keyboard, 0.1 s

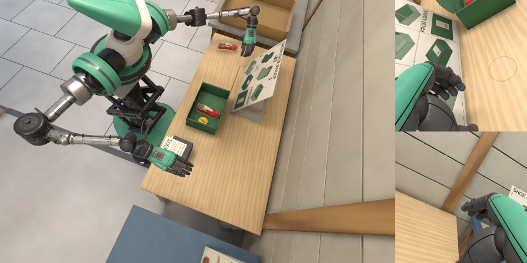R -10 819 234, 52 85 -6, 76 -49 -42, 96, tips 15 -12 123, 21 106 124, 4 106 125, -13 107 122, -28 104 102. L 360 927 1005, -1 100 0, 8 0 100, 54, tips 15 -12 124, 21 -81 125, 4 -81 125, -12 -82 121, -27 -84 110. Base. Camera 1840, 7 91 42, 100 -8 0

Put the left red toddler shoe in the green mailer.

B -3 0 0.6
